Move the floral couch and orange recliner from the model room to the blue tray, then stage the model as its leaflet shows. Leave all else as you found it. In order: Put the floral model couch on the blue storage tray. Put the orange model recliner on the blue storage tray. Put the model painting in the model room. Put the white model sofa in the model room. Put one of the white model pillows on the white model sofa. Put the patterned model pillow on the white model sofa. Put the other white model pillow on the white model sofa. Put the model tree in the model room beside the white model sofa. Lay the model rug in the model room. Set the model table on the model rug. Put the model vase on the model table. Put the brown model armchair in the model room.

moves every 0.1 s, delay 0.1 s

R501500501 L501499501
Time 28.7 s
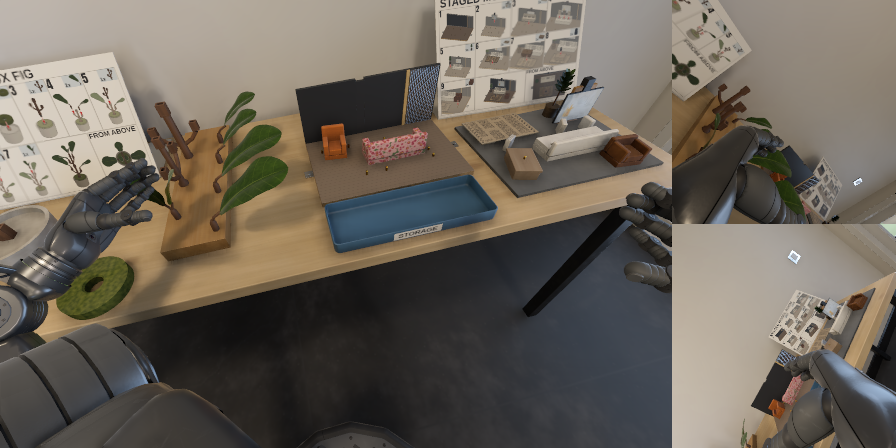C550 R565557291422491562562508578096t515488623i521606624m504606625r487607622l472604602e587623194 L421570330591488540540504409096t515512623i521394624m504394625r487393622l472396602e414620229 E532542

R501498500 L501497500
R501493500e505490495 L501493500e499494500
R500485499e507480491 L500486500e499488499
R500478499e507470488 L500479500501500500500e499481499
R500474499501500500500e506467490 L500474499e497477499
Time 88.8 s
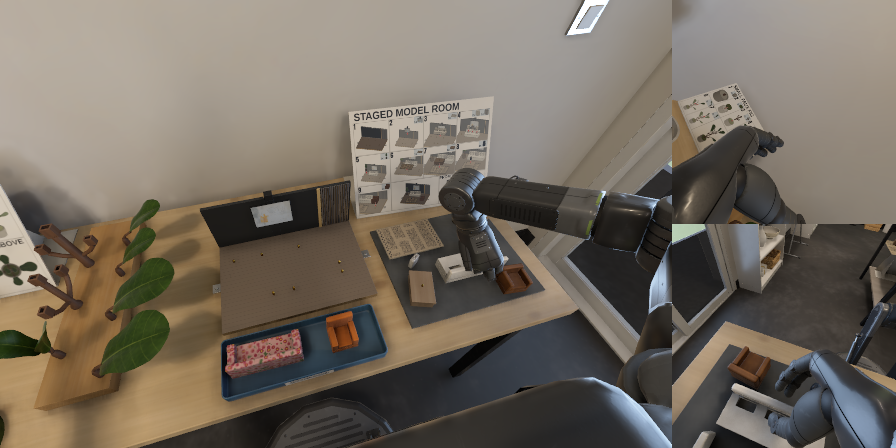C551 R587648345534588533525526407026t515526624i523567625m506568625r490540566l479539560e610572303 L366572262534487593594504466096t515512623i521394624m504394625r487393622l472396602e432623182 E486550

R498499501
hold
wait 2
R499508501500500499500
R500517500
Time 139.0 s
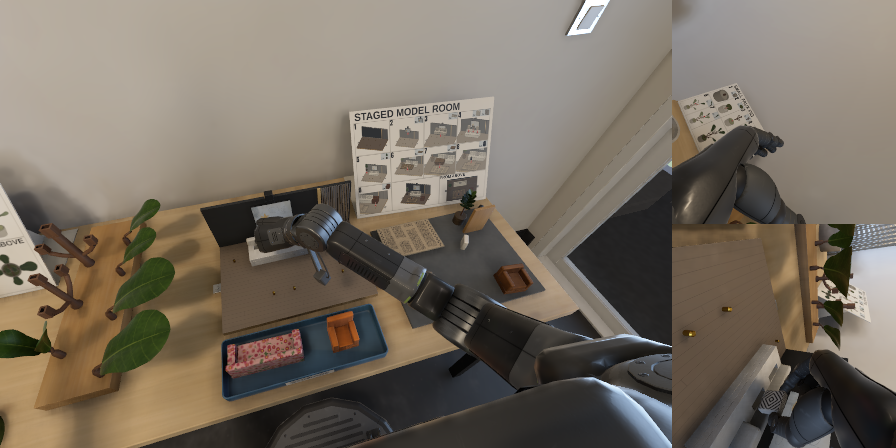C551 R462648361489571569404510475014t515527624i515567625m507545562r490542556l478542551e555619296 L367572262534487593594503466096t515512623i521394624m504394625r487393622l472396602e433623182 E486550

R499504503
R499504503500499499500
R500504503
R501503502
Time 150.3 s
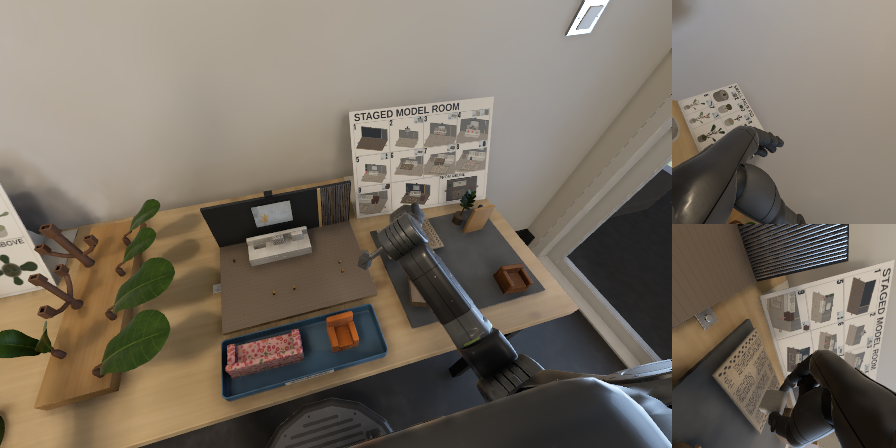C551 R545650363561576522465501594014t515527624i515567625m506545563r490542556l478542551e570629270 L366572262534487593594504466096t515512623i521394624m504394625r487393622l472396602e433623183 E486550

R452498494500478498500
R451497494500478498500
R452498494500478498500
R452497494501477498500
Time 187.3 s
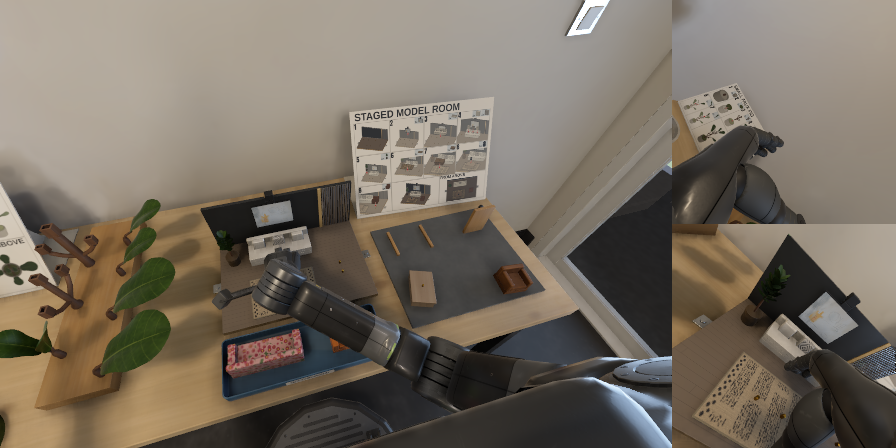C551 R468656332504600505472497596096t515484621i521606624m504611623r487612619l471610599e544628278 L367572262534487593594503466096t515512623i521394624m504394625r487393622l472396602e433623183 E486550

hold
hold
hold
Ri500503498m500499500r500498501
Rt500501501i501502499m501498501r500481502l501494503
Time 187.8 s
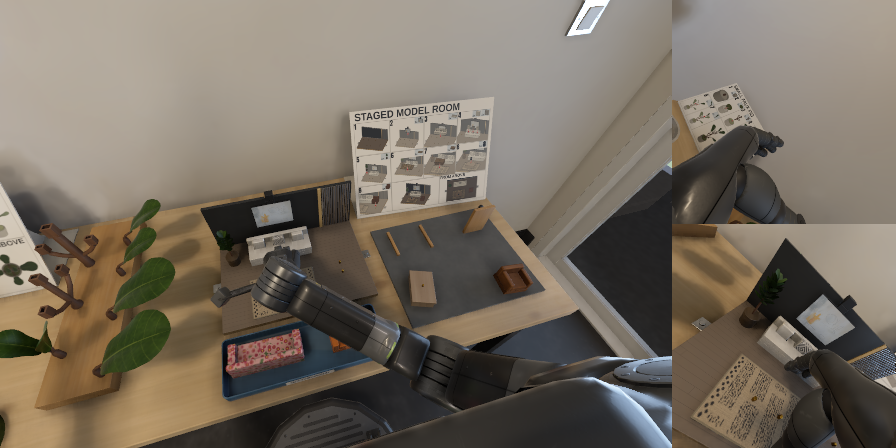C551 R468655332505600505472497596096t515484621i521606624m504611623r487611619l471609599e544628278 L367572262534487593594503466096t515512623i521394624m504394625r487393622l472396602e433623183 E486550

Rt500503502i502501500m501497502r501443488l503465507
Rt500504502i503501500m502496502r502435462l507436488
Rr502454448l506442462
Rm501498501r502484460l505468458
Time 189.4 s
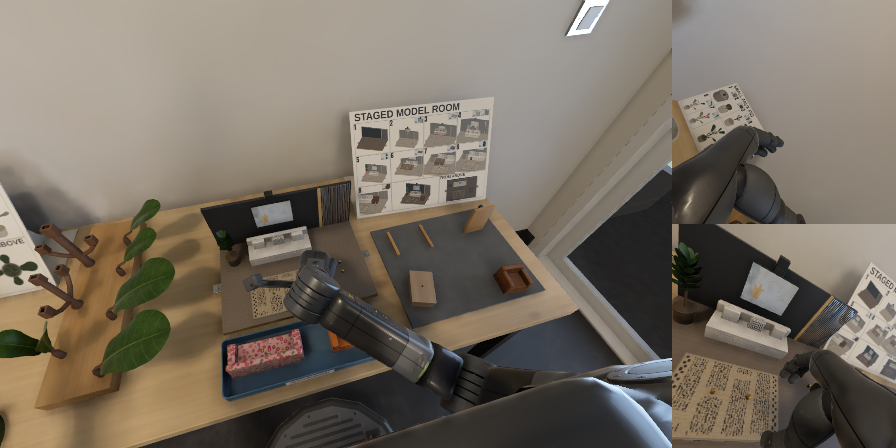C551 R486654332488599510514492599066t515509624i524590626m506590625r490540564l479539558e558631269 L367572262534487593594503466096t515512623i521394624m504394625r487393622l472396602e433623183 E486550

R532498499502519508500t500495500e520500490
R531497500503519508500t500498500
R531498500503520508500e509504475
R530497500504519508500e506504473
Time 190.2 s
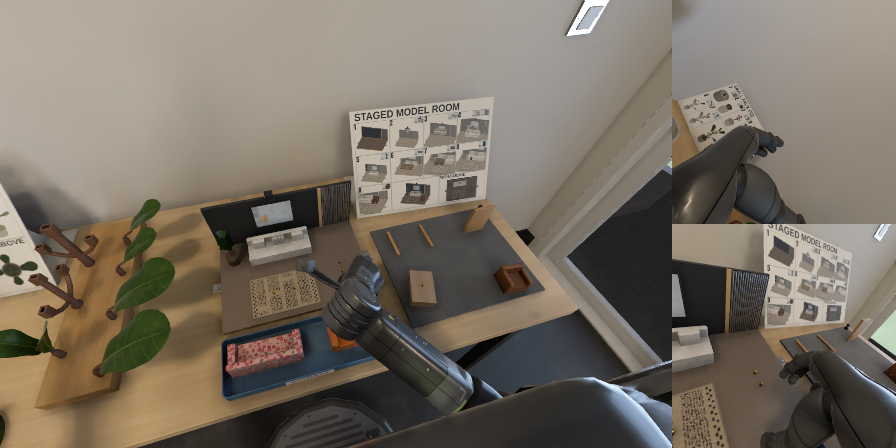C551 R507651332477594526559492581070t515504624i524590626m506590625r490540566l478539560e567632257 L366572262534487593594503466096t515512623i521394624m504394625r487393622l472396602e433623183 E486550

R531498499505520506500
R530498499505520506500
R530498499506519506500e504499483
R529497499507519505500e506498486
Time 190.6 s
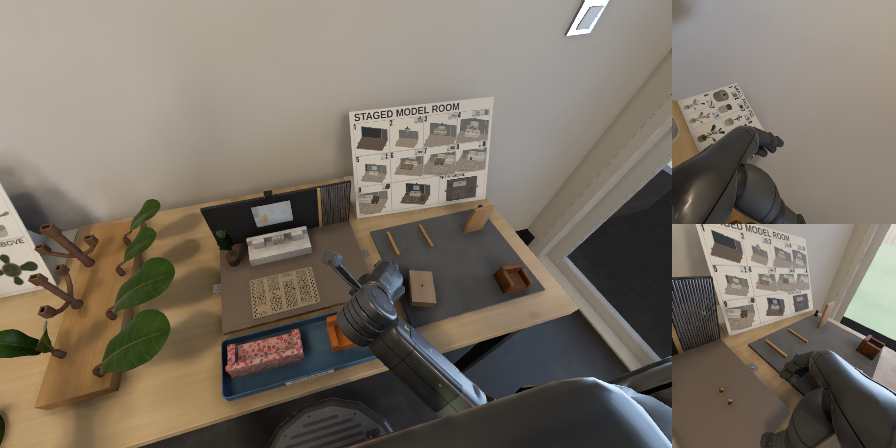C551 R519650331477590538578494563070t515504624i524590626m506590625r490540566l478539560e568632249 L366572262534487593594504466096t515512623i521394624m504394625r487393622l472396602e433623183 E486550

R530497499507519505500e508498491
R529498499507519504500e506498491
R529498499507519504500e503499489
R528498499508519503500e499499488
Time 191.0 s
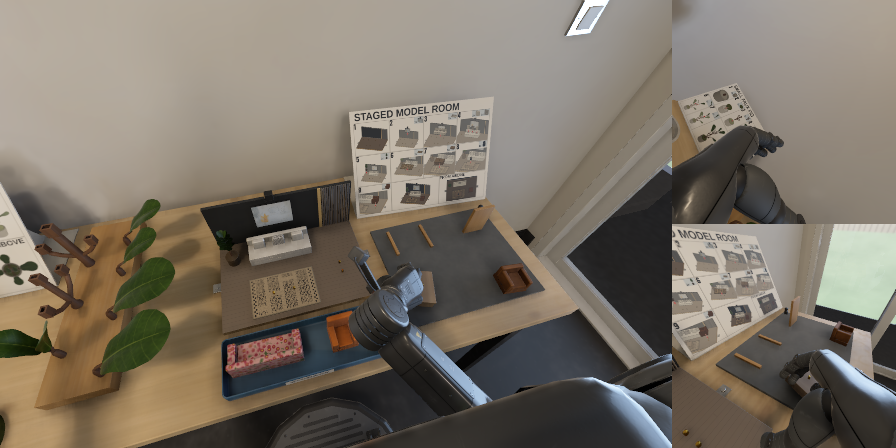C551 R531649331483583552592495538070t515504624i524590626m506590625r490540566l478539560e571631244 L366572262534487593594503466096t515512623i521394624m504394625r487393622l472396602e433623183 E486550

R528498499508519504500
R528498499508519504500
R528499499507520504500
R527503500507519503500
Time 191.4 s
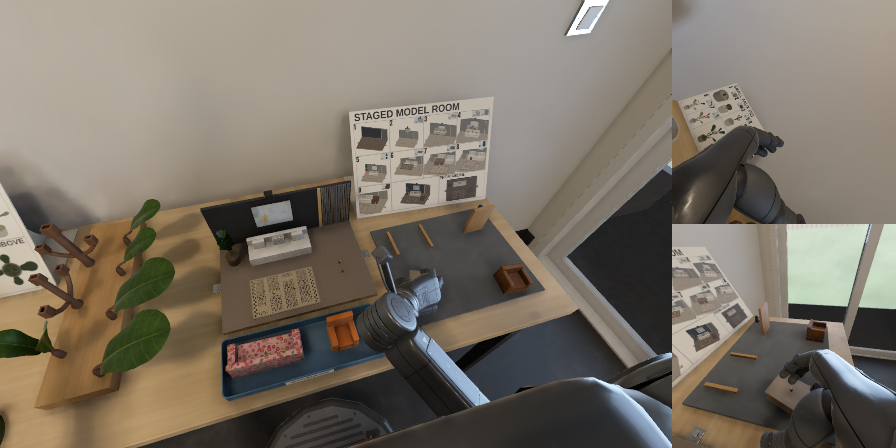C551 R542648331493577564599497514070t515504624i524590626m506590625r490540566l478539560e569631239 L366572262534487593594503466096t515512623i521394624m504394625r487393622l472396602e433623183 E486550

R525508500507517503500
R518513500505512502500e499499494
R511516500503507501500e501499496
R505512501501503500500e501499499
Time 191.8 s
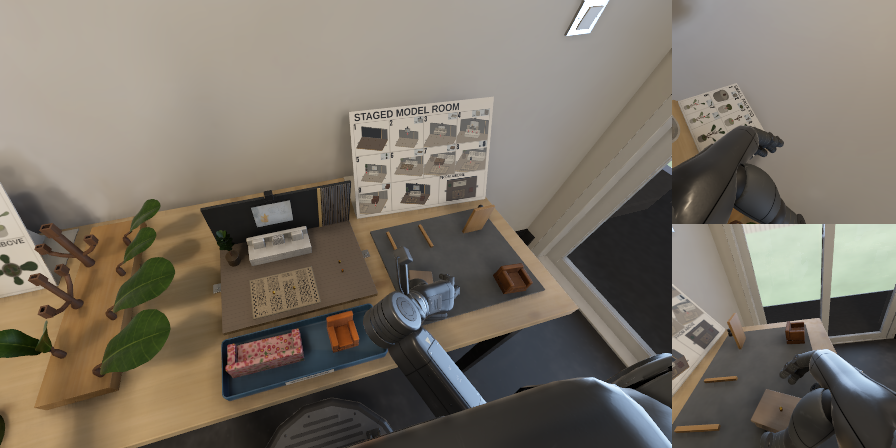C551 R551651331504571570600500494070t515504624i524590626m506590625r490540566l478539560e568631237 L366572262534487593594504466096t515512623i521394624m504394625r487393622l472396602e433623183 E486550

R502506501
hold
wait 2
R500507501
R500514500
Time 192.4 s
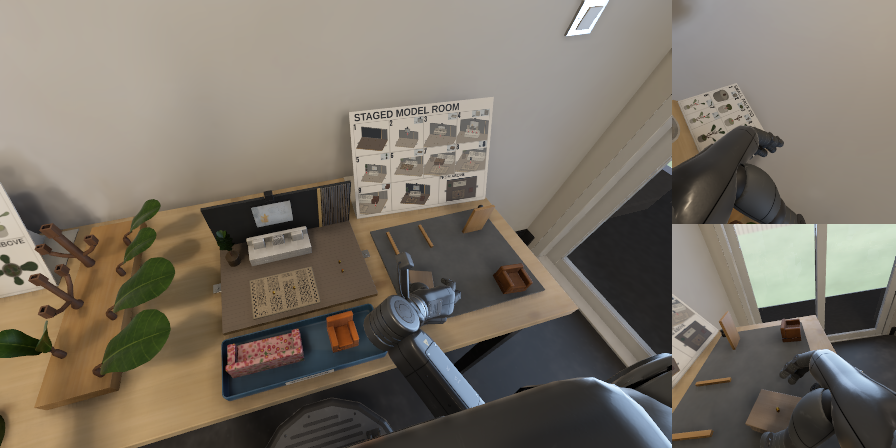C551 R551653331505571570600500493070t515504624i524590626m506590625r490540566l478539560e568631237 L366572262534487593594503466096t515512623i521394624m504394625r487393622l472396602e433623183 E486550

R500519500
R500518500
R500516501
R500514501
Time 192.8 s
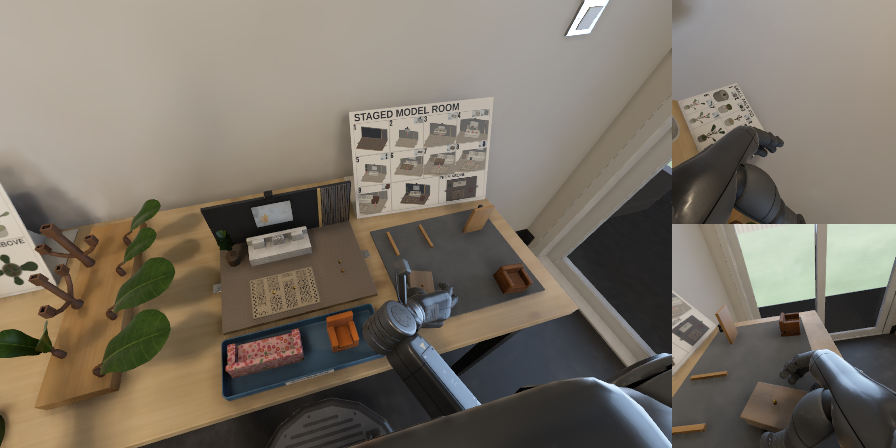C551 R551660330505571570600500493070t515504624i524590626m506590625r490540566l478539560e568631235 L366572262534487593594503466096t515512623i521394624m504394625r487393622l472396602e433623183 E486550

hold
hold
R501500501
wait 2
Rt500506500i500495500m500494500
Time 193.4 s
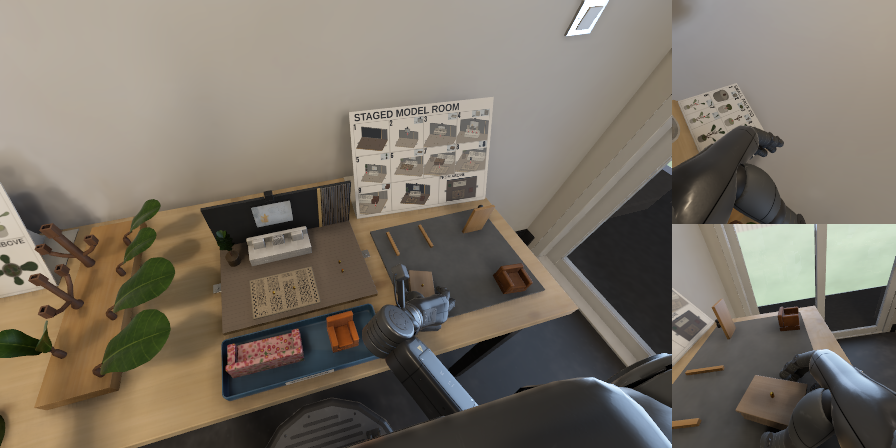C551 R551663331505571570600500493070t515504624i524590626m506590625r490540566l478539560e568631235 L366572262534487593594503466096t515512623i521394624m504394625r487393622l472396602e433623183 E486550

Rt500511500i500490500m500489500
Rt500512500i500489500m500488500
Rt500501500i499500500m500499500
Rt500504500i500498500m500498500r500500499l501500499
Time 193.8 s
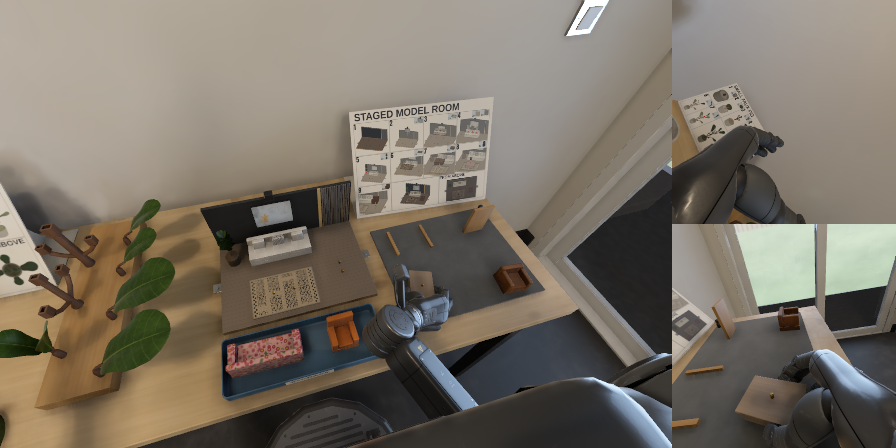C551 R551663331505571570600500493051t515514625i524581626m506579625r490540566l478539560e568631235 L366572262534487593594503466096t515512623i521394624m504394625r487393622l472396602e433623183 E486550

Rt501511499i499495500m500496499r500500497l501500497
Rt501518497i500491499m500491498
Rr500500497l501500497
Rt501517497i499489498m500490498r500500497l501500497
Rr500500497
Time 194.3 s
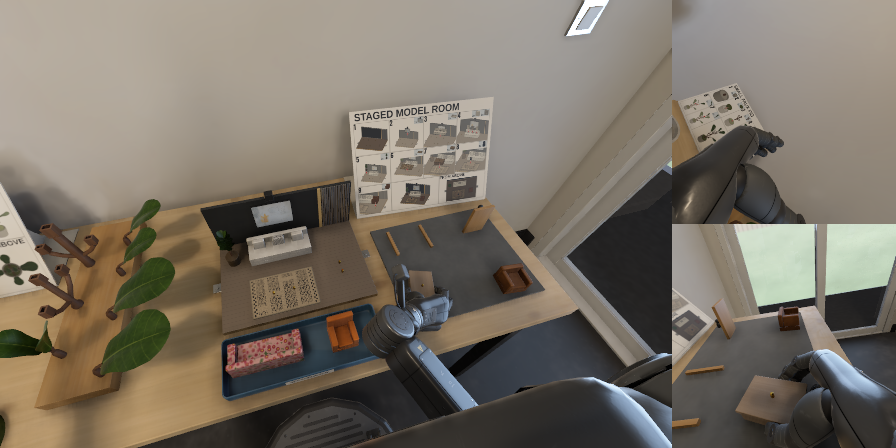C551 R551663331505571570600500493048t515516624i524580625m506579625r490540563l479539556e568631235 L366572262534487593594503466096t515512623i521394624m504394625r487393622l472396602e433623183 E486550

Ri499490499r500500497l500500498
Rr500500497l500500498
hold
R500498501m500492498r500501498l500501498
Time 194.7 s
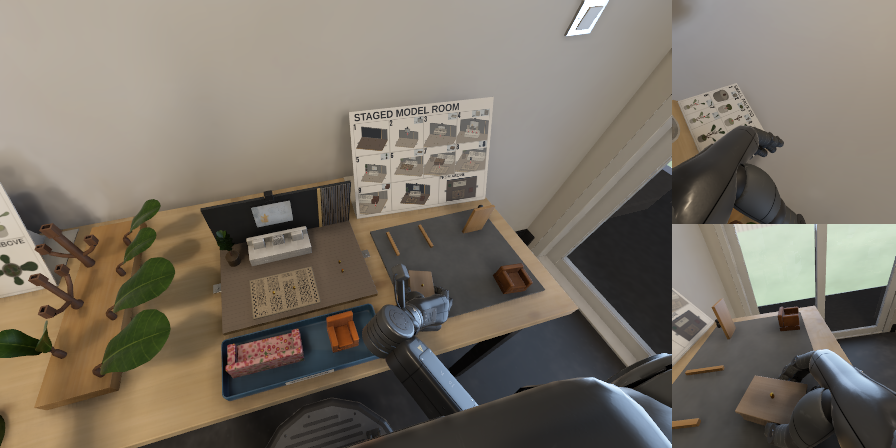C551 R551663331505571570600500493048t515516624i523580625m506578625r491540559l479539553e568631235 L366572262534487593594504466096t515512623i521394624m504394625r487393622l472396602e433623183 E486550

R500489501e503500502
R499477501500499500500e503500502
R493468501500494500500r499501499l500501499e506499502
R485467502500489500500e508499502
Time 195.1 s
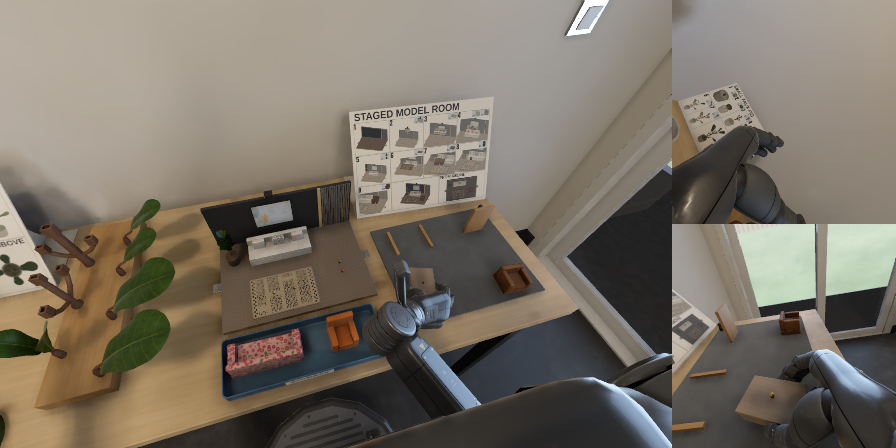C551 R551657330504571570600500494048t515516624i523580625m507578625r491541557l479540552e568631236 L366572262534487593594503466096t515512623i521394624m504394625r487393622l472396602e433623183 E486550

R478476502500484500500
R474487502500481500500r500502499l500501499
R473496503500479500500
R472500503500479500500
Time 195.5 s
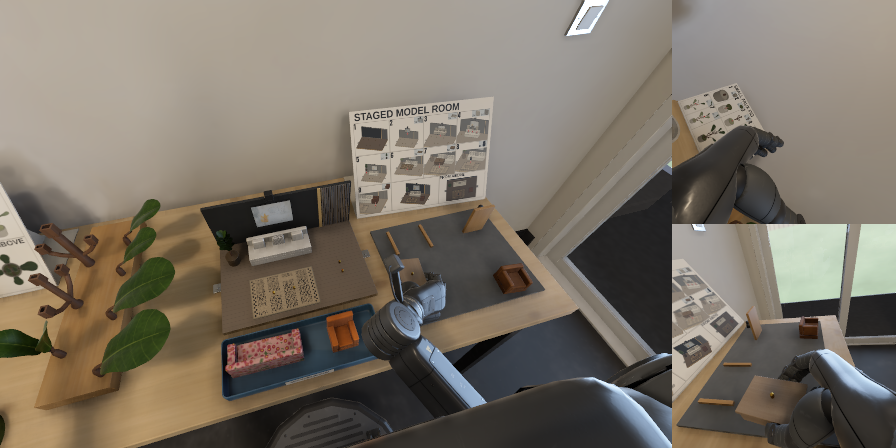C551 R542649331490571569599500515048t515516624i523580625m507578625r490542556l478542551e572630236 L366572262534487593594503466096t515512623i521394624m504394625r487393622l472396602e433623183 E486550

R472502502500479500500
R472502502500479500500e519495506
R473502502500479500500
R472501503500478501500
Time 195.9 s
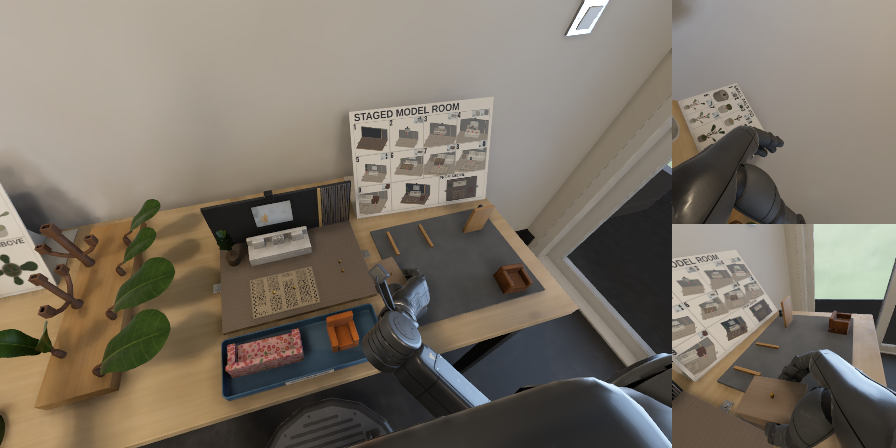C551 R530650331472571564591500541048t515516624i523580625m507578625r490543556l478542551e577629238 L366572262534487593594504466096t515512623i521394624m504394625r487393622l472396602e433623183 E486550

R472501503500478501500
R472501504500478501500
R472501504500479500500e514496517
R471501504500479500500e514495520
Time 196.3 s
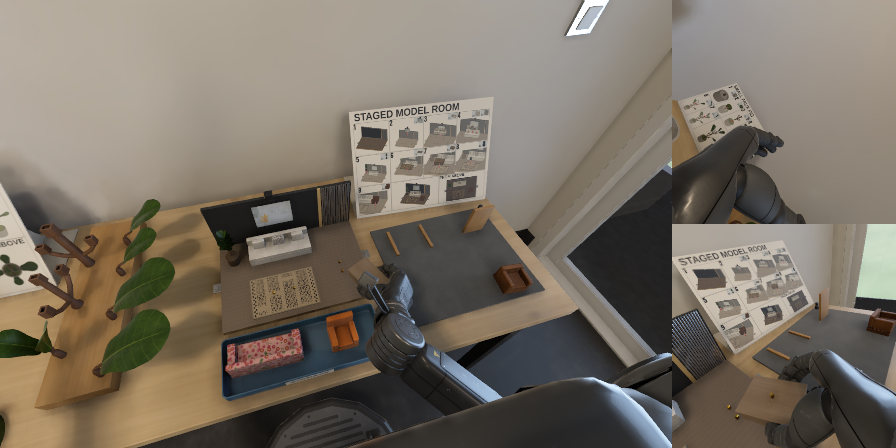C551 R519650332454571554576500565048t515516624i523580625m507578625r490543556l478542551e583627242 L366572262534487593594504466096t515512623i521394624m504394625r487393622l472396602e433623183 E486550

R472501504500479500500e513495522
R471501503499479500500e511495523
R471502503499479500500
R471500504500479500500
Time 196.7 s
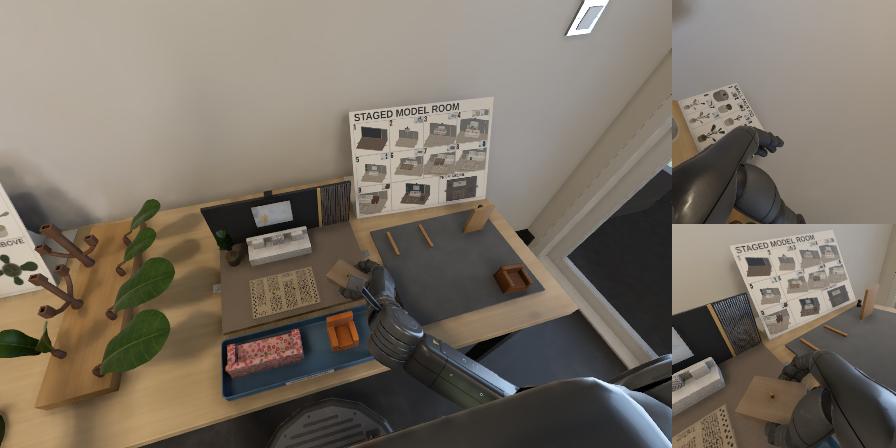C551 R506651332441571537554500584048t515516624i523580625m507578625r490543556l478542551e588625252 L366572262534487593594504466096t515512623i521394624m504394625r487393622l472396602e433623183 E486550

R471501504500479501500
R471501505500479501500
R470501504500478501500
R471501505500479500500
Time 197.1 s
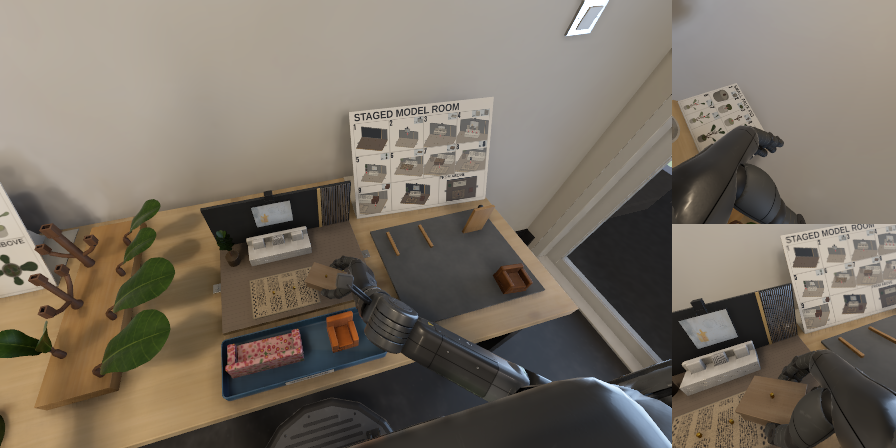C551 R495652332433571522532500595048t515516624i523580625m507578625r490543556l478542551e589624260 L366572262534487593594504466096t515512623i521394624m504394625r487393622l472396602e433623183 E486550

R471501504500479500500e502490538
R470501504499479500500e500488540
R471501504499479500500
R470500505500479500500
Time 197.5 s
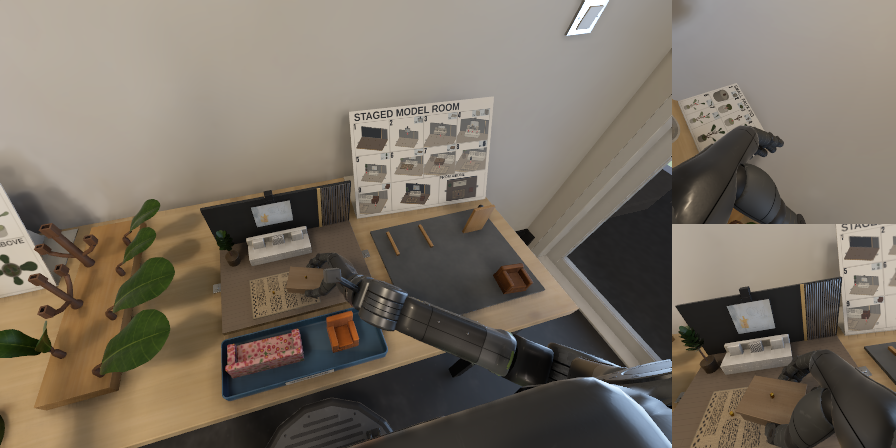C551 R482652332430571501502501600048t515516624i523580625m507578625r490543556l478542551e589620276 L366572262534487593594504466096t515512623i521394624m504394625r487393622l472396602e433623183 E486550

R470502505500479500500
R472503504500480500500
R479508504500485500500
R487512503500490500500
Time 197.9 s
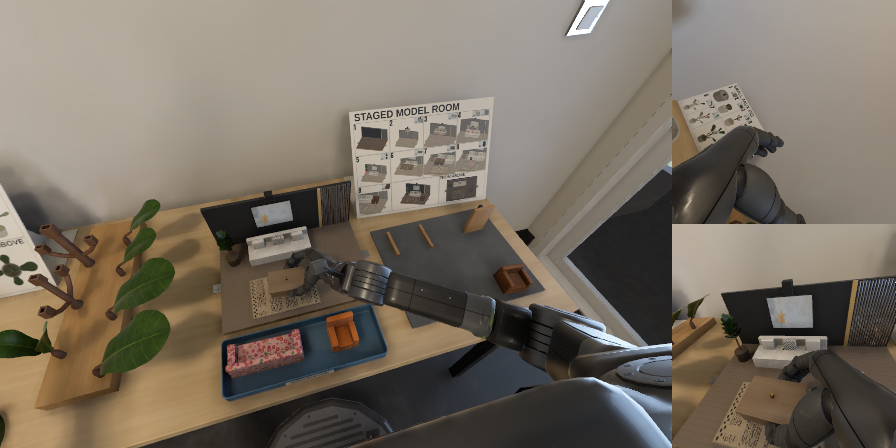C551 R472654333432571484477500597048t515516624i523580625m507578625r490543556l478542551e585615290 L366572262534487593594503466096t515512623i521394624m504394625r487393622l472396602e433623182 E486550

R495511501
hold
hold
hold
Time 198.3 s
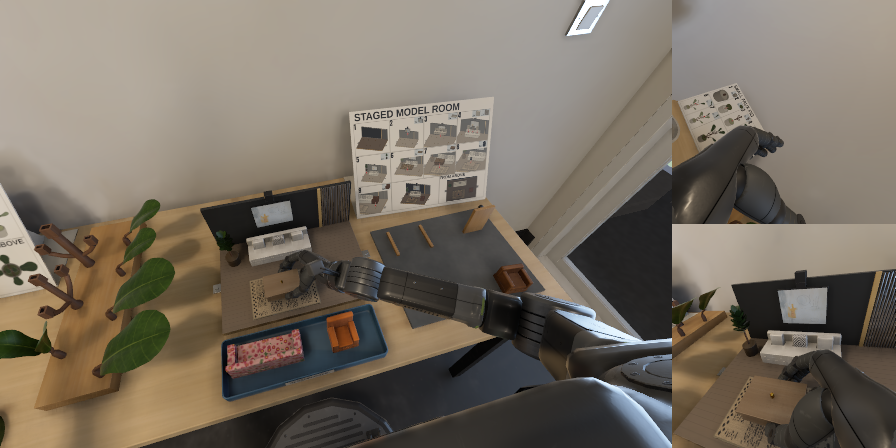C551 R471657333432571481473500596048t515516624i523580625m507578625r490543556l478542551e584614291 L367572262534487593594504466096t515512623i521394624m504394625r487393622l472396602e433623182 E486550

hold
Rt502517497i500491499m499492498
R500499501499502499500
R500500500499502498500
R500502500
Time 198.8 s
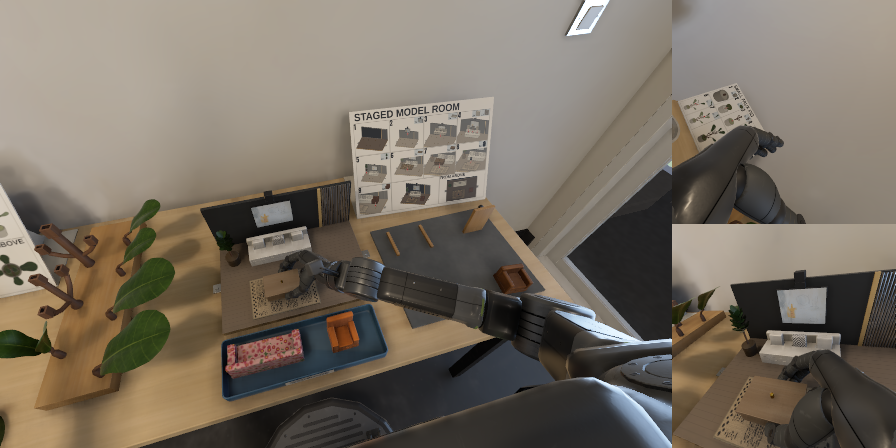C551 R471657333433572482475501597048t515516624i524580625m506578625r490543556l478542551e583615291 L366572262534487593594503466096t515512623i521394624m504394625r487393622l472396602e433623182 E486550

R500504500
R500505501
R500505501
R501506501
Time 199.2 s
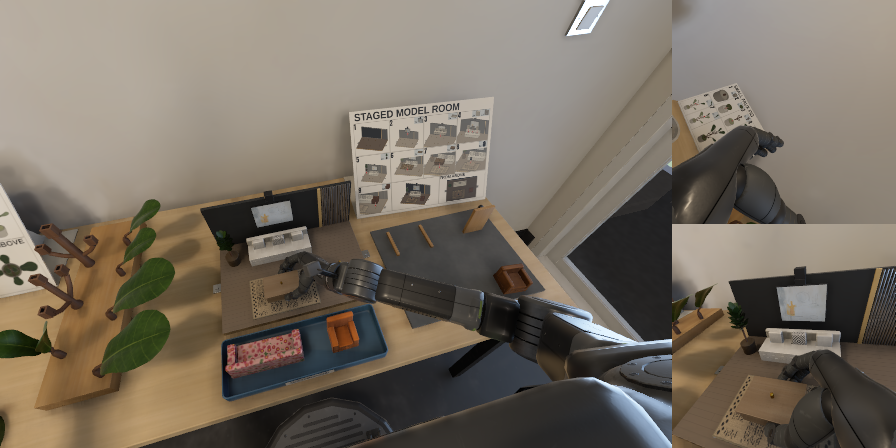C551 R471658333433572482475501597048t515516624i524580625m506578625r490543556l478542551e583615290 L366572262534487593594504466096t515512623i521394624m504394625r487393622l472396602e433623182 E486550

R501506501
R501505501
R500504501
hold
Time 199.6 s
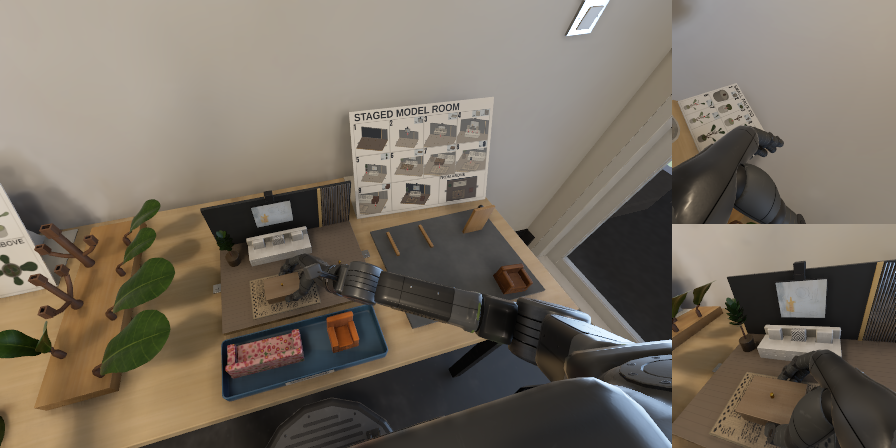C551 R471660333433572482475501597048t515516624i524580625m506578625r490543556l478542551e582616290 L366572262534487593594504466096t515512623i521394624m504394625r487393622l472396602e433623182 E486550

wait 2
Rt501509499i500495499m500496499
Rt499500500i500499500m500499500
Rt500499500i500501500m500501500
Rt500499500i500502500m500502500
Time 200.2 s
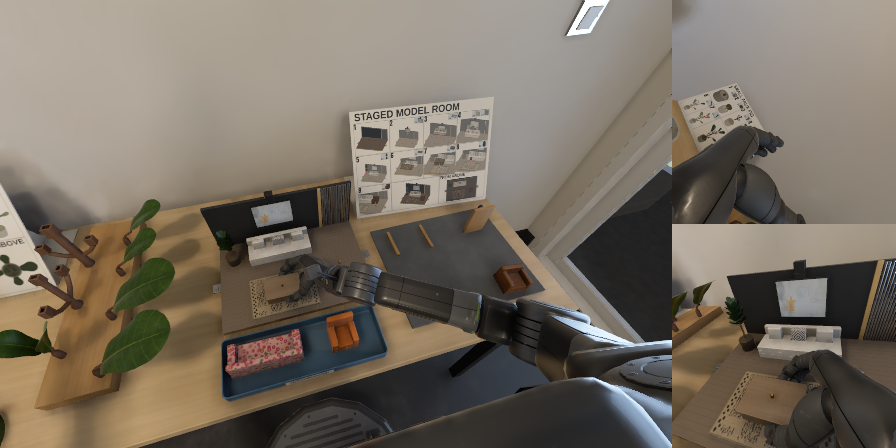C551 R471660333433572482475501597052t515513624i524581625m506579625r490543556l478542551e582616290 L366572262534487593594504466096t515512623i521394624m504394625r487393622l472396602e433623182 E486550

Rt500499500i500503500m500503500
Rt500498500i500503500m500503500
Rt500492500i500506500m500508500r500500503l500498503
Rt500493500i500504500m500509500r500499504
Rm500509500r500497505l501498506
Rr500498505l500500504
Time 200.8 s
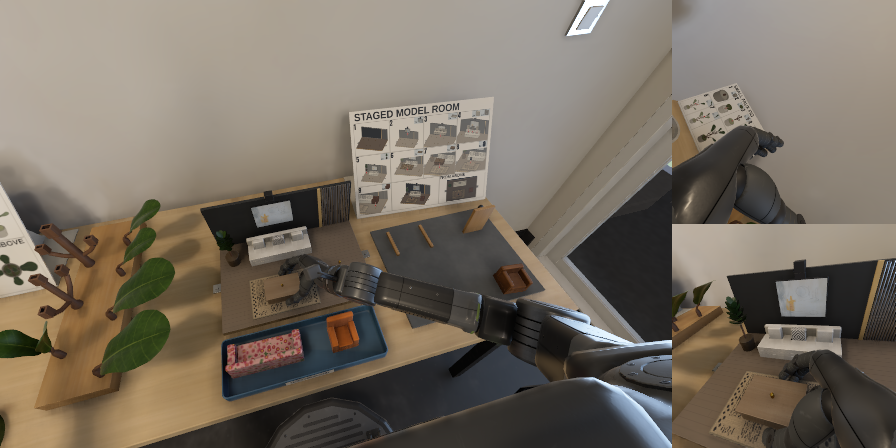C551 R471660333433572482475501597065t515507624i524587625m506587625r490542559l478540553e582616290 L366572262534487593594504466096t515512623i521394624m504394625r487393622l472396602e433623183 E486550

Rr500500504l501500503
Rm500501501r500501503l500500502
R501496501r500500502
R501489501m499499501r500500502l500500502
